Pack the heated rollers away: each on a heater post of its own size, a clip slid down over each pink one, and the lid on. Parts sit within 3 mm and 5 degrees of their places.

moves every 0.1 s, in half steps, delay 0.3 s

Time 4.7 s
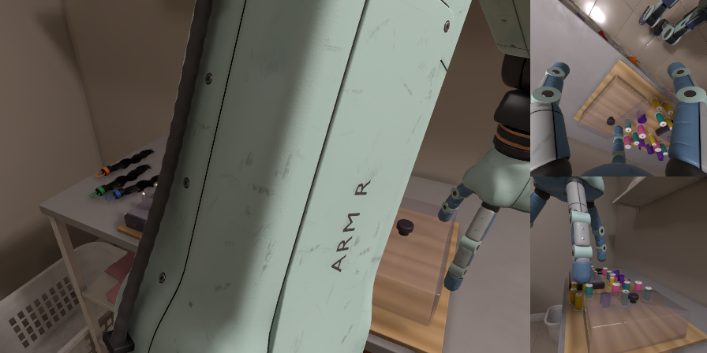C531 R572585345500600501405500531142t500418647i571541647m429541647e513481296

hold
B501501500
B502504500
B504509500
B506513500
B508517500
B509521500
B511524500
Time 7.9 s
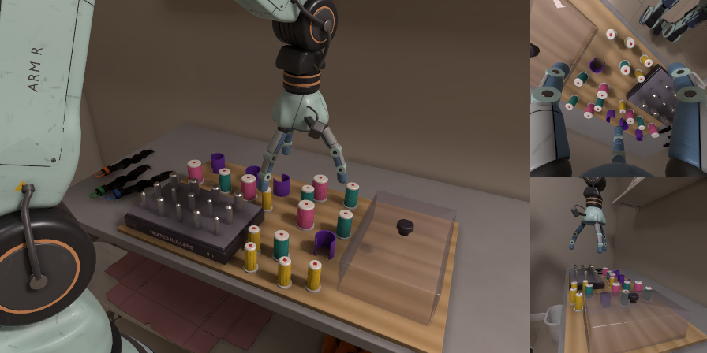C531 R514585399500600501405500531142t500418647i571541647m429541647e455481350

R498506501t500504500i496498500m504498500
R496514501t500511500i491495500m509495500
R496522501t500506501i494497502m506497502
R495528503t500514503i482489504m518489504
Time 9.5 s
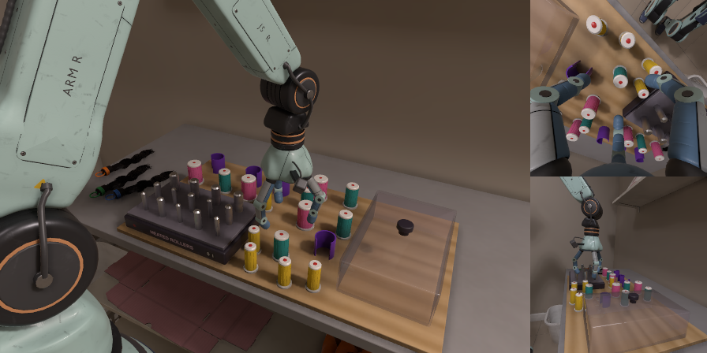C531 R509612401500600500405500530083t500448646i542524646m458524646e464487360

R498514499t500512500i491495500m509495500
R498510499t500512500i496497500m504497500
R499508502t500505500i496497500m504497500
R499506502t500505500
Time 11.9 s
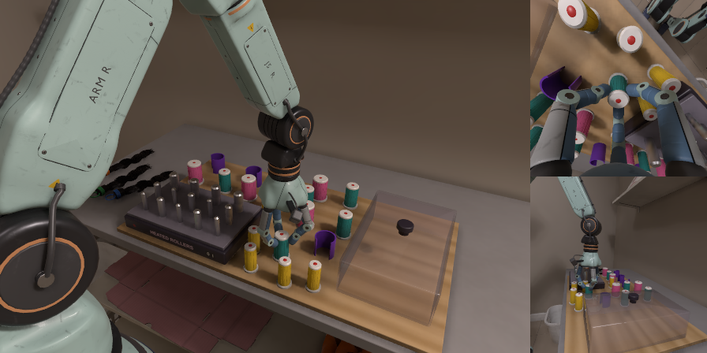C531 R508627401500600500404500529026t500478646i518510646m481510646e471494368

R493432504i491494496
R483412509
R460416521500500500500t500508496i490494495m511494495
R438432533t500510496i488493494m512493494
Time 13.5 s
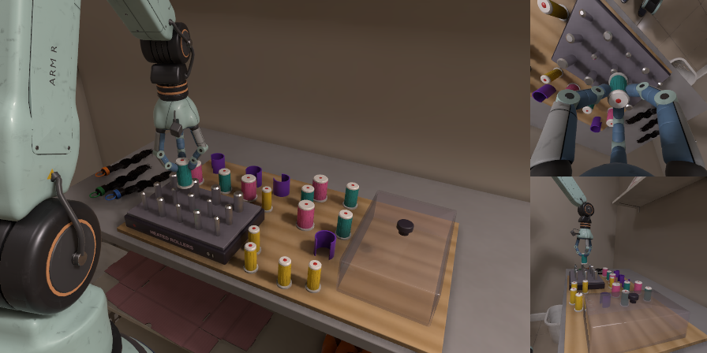C531 R451599431501600500404501529025t500479646i518510646m482510646e443483362

R470512516502500501500
R484512510
R494508505
hold
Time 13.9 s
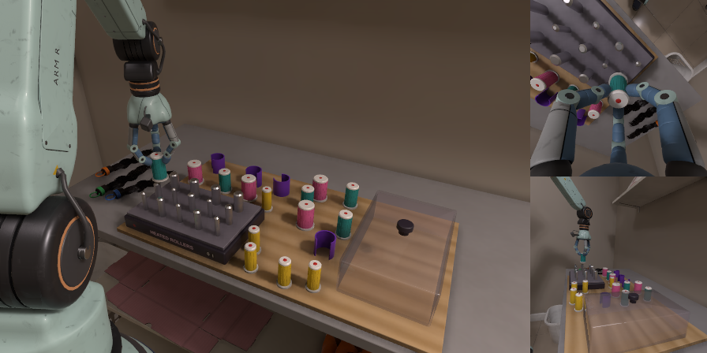C531 R436601438500600500404500529025t500479646i518510646m482510646e439486368

hold
R499506498
R497514495499500502500
R499518498
R500520500
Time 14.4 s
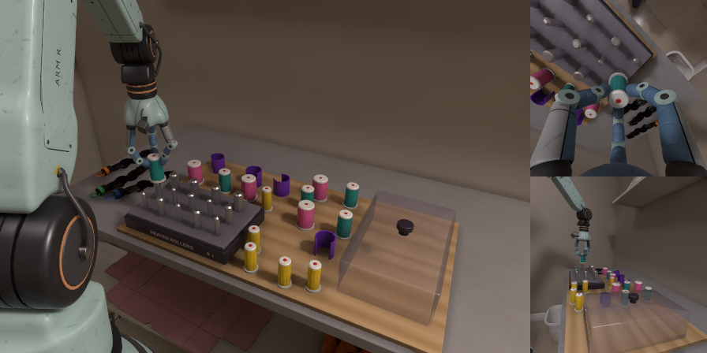C531 R435602439500600501404500529025t500479646i518510646m482510646e438487370

R500530500
R500542500
R500544500
R500540500t500509497i489493495m510493495
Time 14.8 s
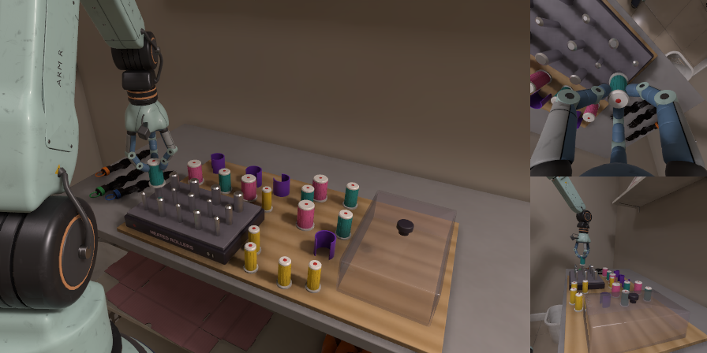C531 R434606438499600500404499529025t500479646i518510646m482510646e439488371

R500528500t500503499i496498499m504498499
R501516498t500499500i501501500m499501500
Rt500497500i502502500m498502500
hold
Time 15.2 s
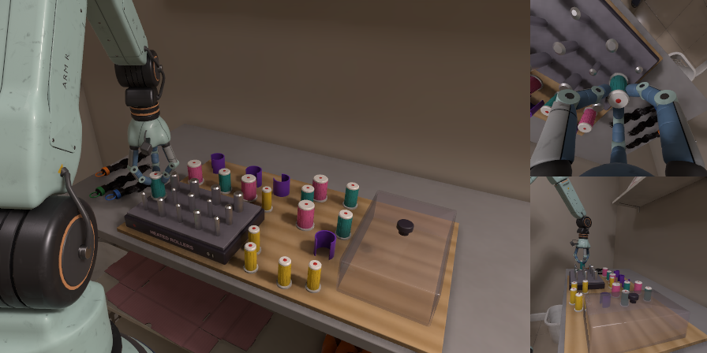C531 R434615439499600500404499529025t500479646i518510646m482510646e438491377

Rm499500500
Ri501500500
Ri502501500m498501500
Rt500499500
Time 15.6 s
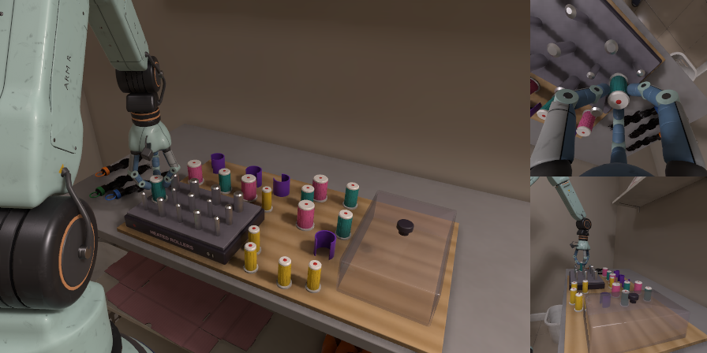C531 R434617438499600500404499529030t500476646i520512646m480512646e438492378

R500496500
R502478501
R508460502t500499501i501501501m499501501
R524460503
R546468506
R577488507
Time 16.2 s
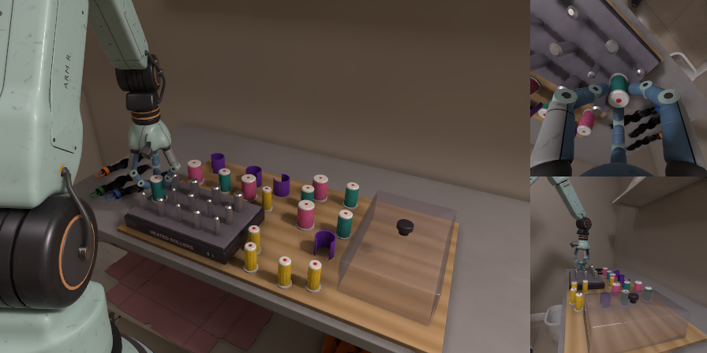C531 R435615438499600500404499529034t500475646i522513646m478513646e439491376

R604508509
R614518511
R620520511
R620520511
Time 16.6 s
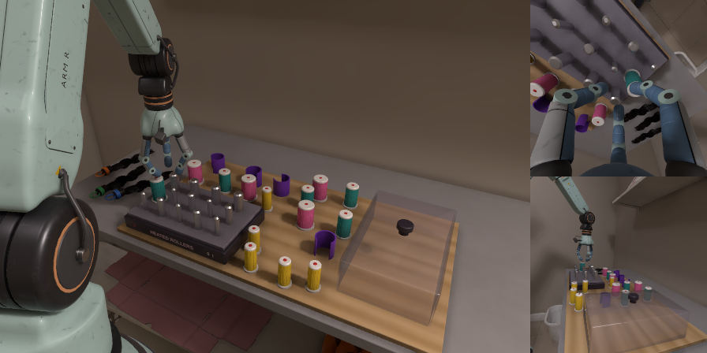C531 R445608439499600501404499529037t500474647i523513647m477513647e442489373

R620520511
R616522510
R608522510
R586518507
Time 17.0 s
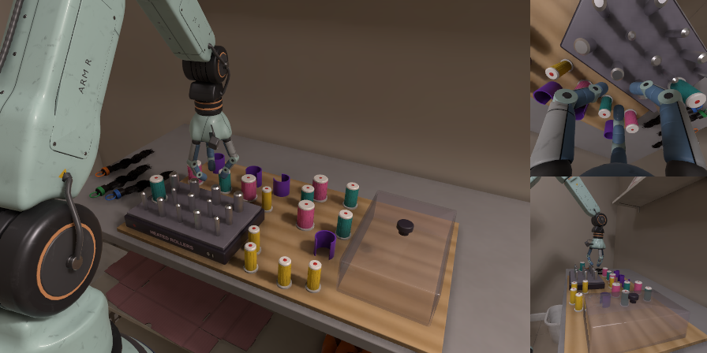C531 R471612442499600500404499529037t500474647i523513647m477513647e453494378

R561516506
R537514503
R518512501
R508506500
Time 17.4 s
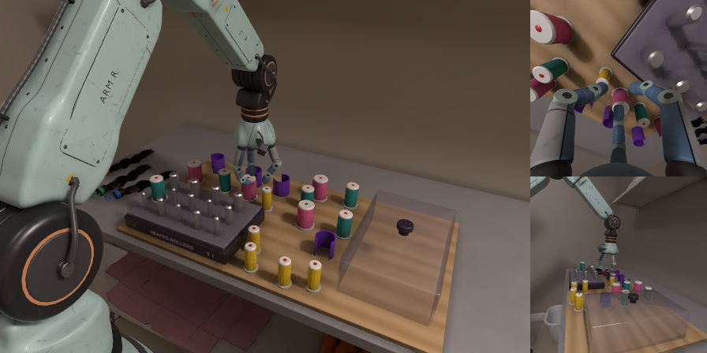C531 R494617444499600500404499529036t500474647i523513647m477513647e463501383

hold
hold
hold
R499512502
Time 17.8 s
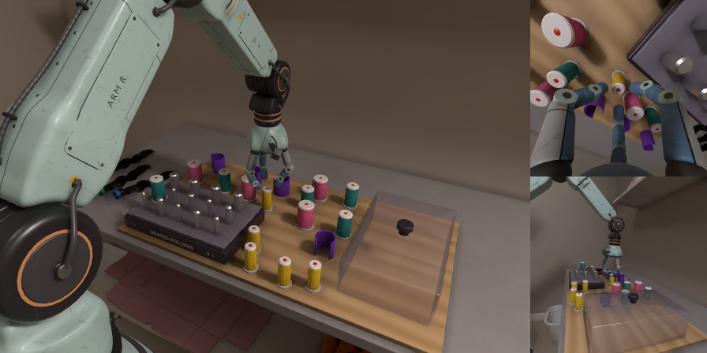C531 R500619445499600500404499529036t500474647i523513647m477513647e466504384

R499522504t500502499i499499499m501499499
R499532502t500505498i494496498m506496498
R500534500t500504500i496498500m504498500
R500524500t500503499i496498499m504498499
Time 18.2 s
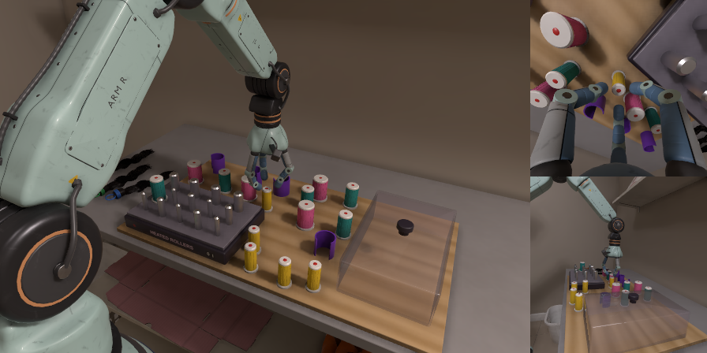C531 R500621445500600500404500529036t500474647i523513647m477513647e467504385

R500512500t500502501i498499501m502499501
R500506500t500504501i497498501m503498501
Rt500503501i497498501
R500502500t500502499i497498499m503498499
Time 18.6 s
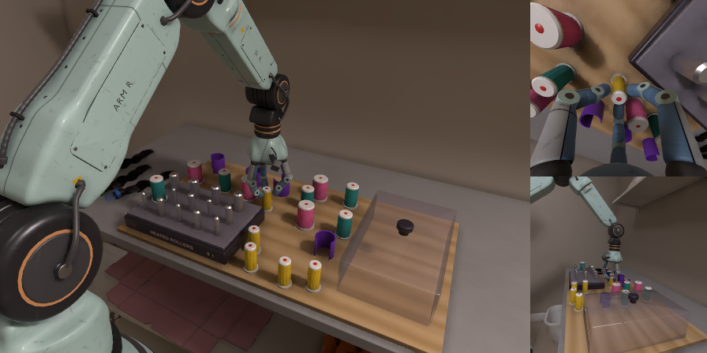C531 R500626445500600500404500529027t500478646i519511646m482511646e468507387

Rt500507497i491495496m509495496
R500500500t500508496i489494494m511494494
Rt500509496i489493494m511493494
R500496500t500509496i488493494m512493494
R498480499t500510496i488493494m513492494
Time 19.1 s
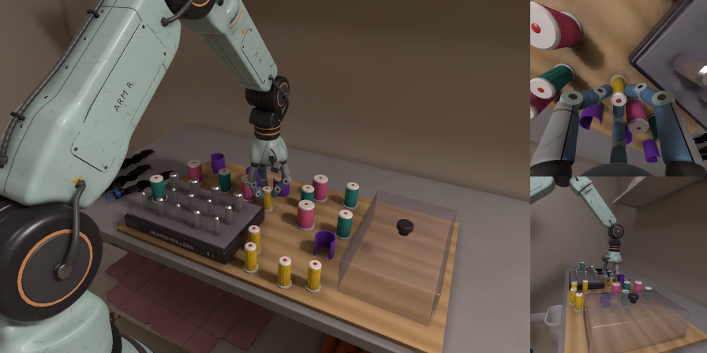C531 R499627445500600501404500529020t500482646i516509646m484509646e468508388

R496460499i487493493m514492493
R487436496t500511495
R473416494t500510495
R453416490t500510496i488493494m512492493
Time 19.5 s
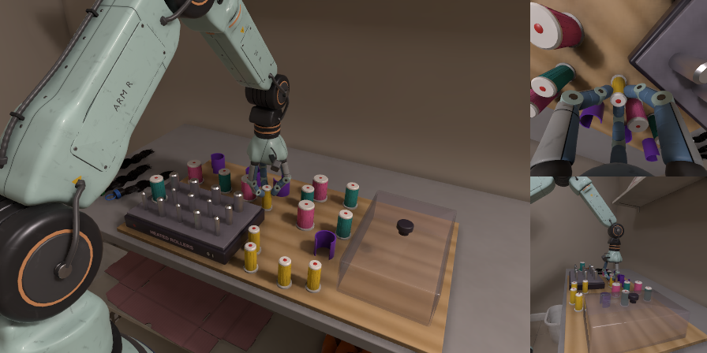C531 R499625445500600501404500529018t500482646i515508646m485509646e467507387

R433430486
R415450483
R398466479500500500500t500509496i489494495m511493494
R390482477t500508496i490494495
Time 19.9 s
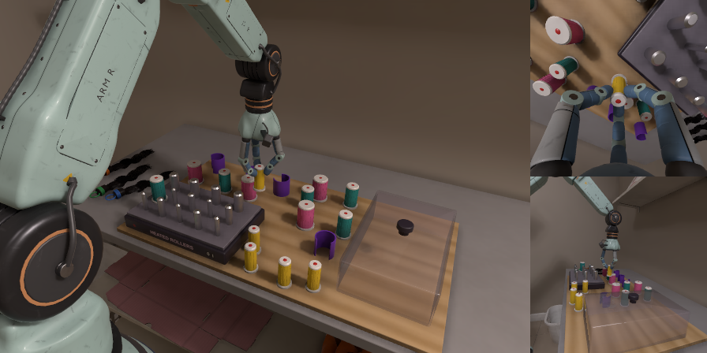C531 R493609444500600501404500529018t500483646i515508646m485509646e461497379

R388492476i491495496m510494495
R392498476t500507497m509494495
R400502478
R422504483t500508497
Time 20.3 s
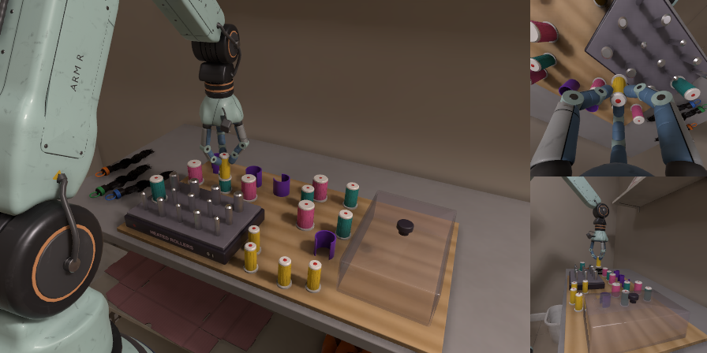C531 R472601439501600501404500529018t500482646i515508646m485509646e450489370

R447506490
R466506494
R480506496
Rt500507497i492495496
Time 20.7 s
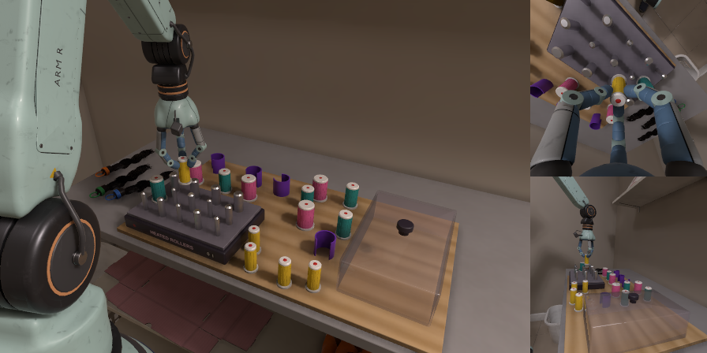C531 R451601434501600501404500529019t500482646i515508646m485509646e443485365

R498502499m508494496
hold
hold
R502506501
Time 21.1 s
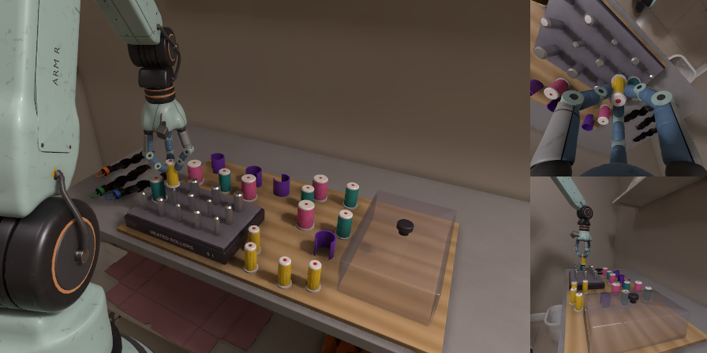C531 R446602433500600501404500529019t500482646i515508646m485509646e442485365

R502514499t500506497i493496497m508495496
R502518499
R500522500t500507497
R498532499i492495496m509494495
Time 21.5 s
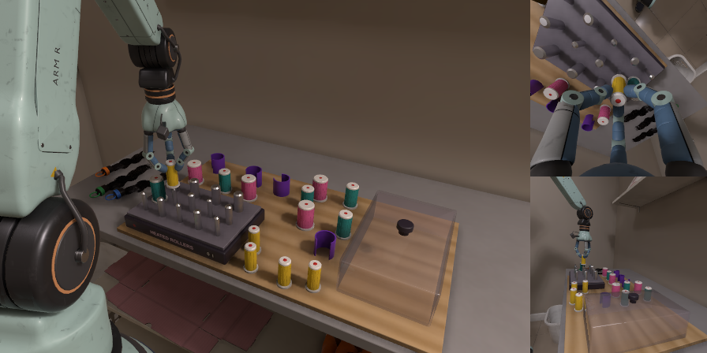C531 R446603433500600501404500529019t500482646i515508646m485508646e442485366

R498538499t500508496i491494495
R500540500
R500536500t500506497i493496496m507495496
R501528498t500502499i498499499m503498499
